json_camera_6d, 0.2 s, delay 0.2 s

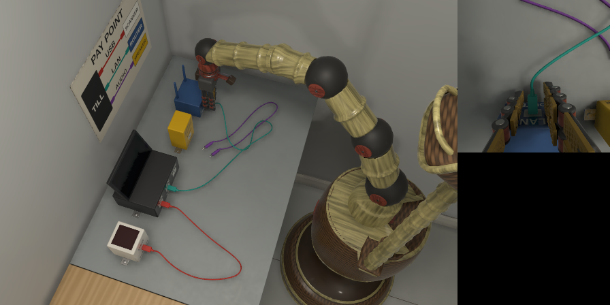R -65 -191 1634, 1 46 89, -31 85 -43, 31. Camera 1408, -1 -47 -88
{"arm": {"position": [-0.065, -0.191, 1.634], "rotation": [0.952, 0.271, -0.144, -0.307, 0.848, -0.432], "gripper": 0.031}}

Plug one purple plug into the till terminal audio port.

{"arm": {"position": [-0.063, -0.193, 1.628], "rotation": [0.951, 0.279, -0.129, -0.307, 0.848, -0.431], "gripper": 0.042}}
